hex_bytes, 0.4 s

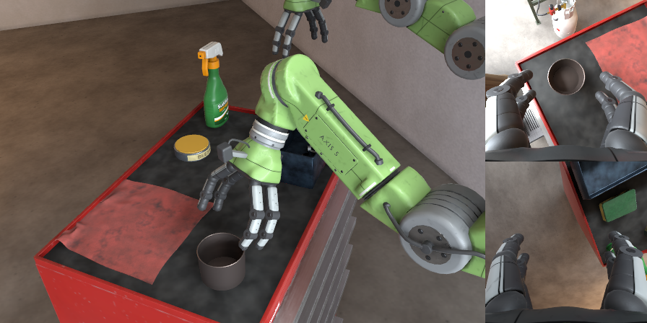R 134 452 1185, 0 100 0, -76 0 -65, 126, tips 18 -74 147, 18 74 147, -18 74 147, -18 -74 147. L -42 535 593, -41 86 -31, -60 -1 80, 104, tips 19 60 147, 18 -60 147, -18 -60 147, -18 60 147. Camera 1606, -2 57 82, 100 4 0

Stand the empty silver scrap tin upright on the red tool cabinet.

8008008008008008000008008008008008008008008008008008008008B87FD5D18008008002CD800800800800800800800800800800800800
